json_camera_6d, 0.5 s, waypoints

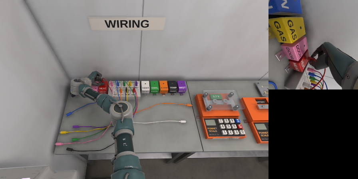R -212 -50 1029, 67 22 71, -27 -82 51, 2, tips 15 35 124, 16 58 125, 6 45 63, -10 42 56, -22 41 51. Base. Camera 910, 1 -54 -84
{"arm": {"position": [-0.212, -0.050, 1.029], "rotation": [-0.691, 0.534, 0.488, -0.274, -0.817, 0.507], "gripper": 0.002, "thumb": [0.015, 0.035, 0.124], "index": [0.016, 0.058, 0.125], "middle": [0.006, 0.045, 0.063], "ring": [-0.010, 0.042, 0.056], "little": [-0.022, 0.041, 0.051]}, "base": [0.000, 0.000, 0.000]}

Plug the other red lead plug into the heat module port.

{"arm": {"position": [-0.212, -0.042, 1.034], "rotation": [-0.680, 0.500, 0.536, -0.274, -0.852, 0.447], "gripper": 0.001, "thumb": [0.019, 0.067, 0.109], "index": [0.022, 0.026, 0.109], "middle": [0.006, 0.045, 0.063], "ring": [-0.010, 0.043, 0.056], "little": [-0.021, 0.041, 0.052]}, "base": [0.000, 0.000, -0.001]}
